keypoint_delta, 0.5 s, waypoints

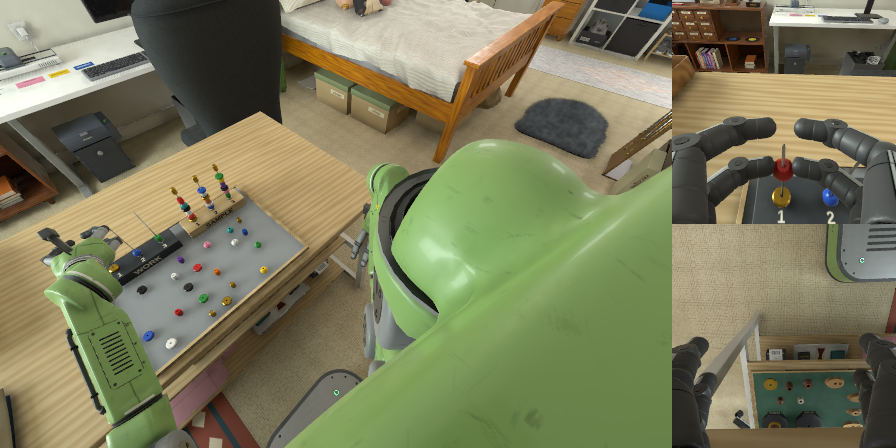R 115 677 428, 0 100 0, -68 0 -73, 126, tips 18 -74 147, 18 74 147, -18 74 147, -18 -74 147. L -578 528 331, -67 41 62, 68 0 73, 13, tips 18 15 131, 18 -14 131, -18 -15 131, -18 15 131. Base. Camera 672, 0 81 59, 100 0 0

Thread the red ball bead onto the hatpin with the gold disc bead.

R500500500 L501562500502499504496499498t500500501i500500500m500503499r500496499 B500500500
